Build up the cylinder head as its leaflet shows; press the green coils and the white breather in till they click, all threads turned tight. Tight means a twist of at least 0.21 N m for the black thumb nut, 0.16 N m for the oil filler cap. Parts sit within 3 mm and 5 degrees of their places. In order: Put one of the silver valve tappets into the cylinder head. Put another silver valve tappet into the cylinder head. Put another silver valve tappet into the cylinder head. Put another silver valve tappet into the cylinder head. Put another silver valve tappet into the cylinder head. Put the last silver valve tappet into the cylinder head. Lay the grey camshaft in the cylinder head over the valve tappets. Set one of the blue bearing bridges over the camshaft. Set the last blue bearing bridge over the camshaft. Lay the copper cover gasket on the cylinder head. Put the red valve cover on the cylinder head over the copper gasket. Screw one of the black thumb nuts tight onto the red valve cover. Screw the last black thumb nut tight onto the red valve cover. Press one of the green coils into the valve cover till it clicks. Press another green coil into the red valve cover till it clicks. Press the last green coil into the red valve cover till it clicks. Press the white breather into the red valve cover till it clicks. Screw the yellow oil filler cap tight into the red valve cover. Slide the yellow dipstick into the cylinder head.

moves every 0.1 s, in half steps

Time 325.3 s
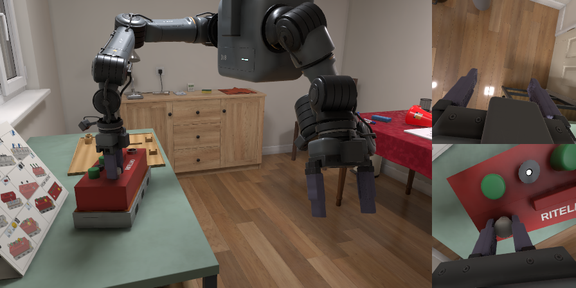C517 R424590467501600501513499599030e424490534 L554569378506590456405491470094e591563465

R500534500
R500536500
hold
hold
R500526500e501508498
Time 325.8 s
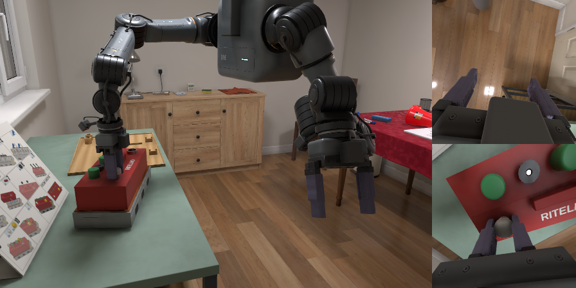C517 R424590467501600501513499599030e425490533 L554569378506590456405491470094e591563465

R500514500
R500504500
R499496498
R499494498
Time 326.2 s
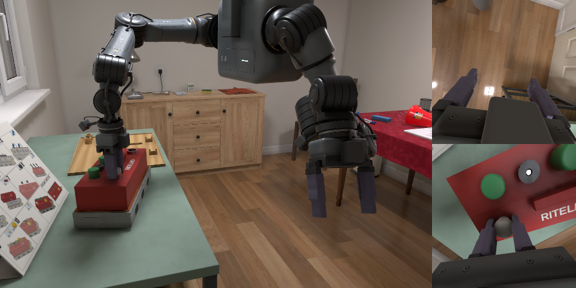C517 R424590467500600501513499599030e424489534 L554569378506590456405491470094e591563464

hold
hold
R499494498500500500512
hold
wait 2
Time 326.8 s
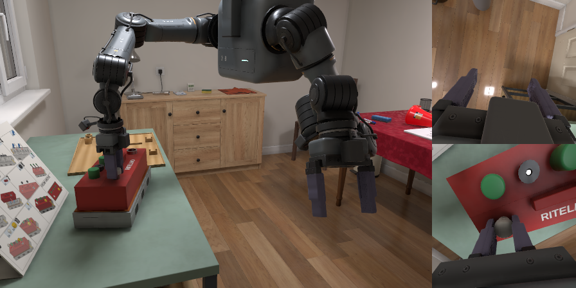C517 R424590467500600501513499599030e424489533 L554569378506590456405491470094e591563464

hold
hold
hold
hold
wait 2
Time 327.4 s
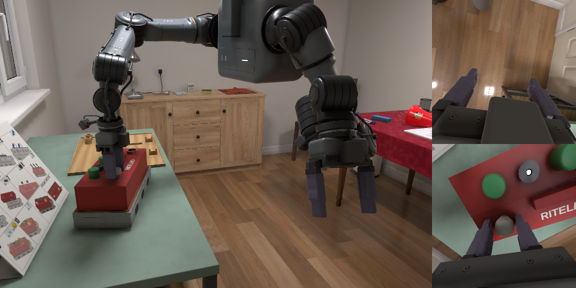C517 R424589467500600501513499599042e424489534 L554569378506590456405491470094e591563464

R500476500
R501452502
R497450513
R493462529500498500500
